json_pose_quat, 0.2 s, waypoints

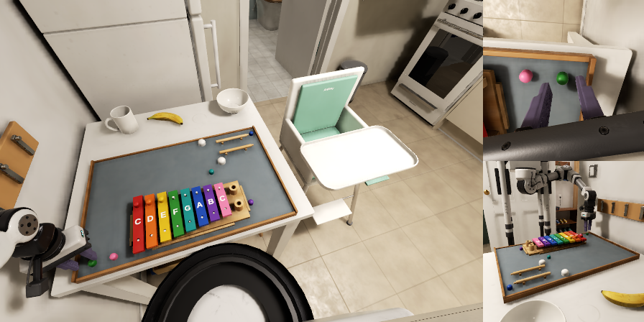R 433 375 63, -1 0 -100, -44 90 0, 33. Base. Camera 244 -11 646, 61 -9 -79, -14 -99 0
{"arm": {"position": [0.433, 0.375, 0.063], "rotation": [0.003, 0.226, -0.974, 0.002], "gripper": 0.033}, "base": [0.000, 0.000, 0.000]}

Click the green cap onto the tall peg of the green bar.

{"arm": {"position": [0.435, 0.375, 0.035], "rotation": [0.003, 0.226, -0.974, 0.001]}}
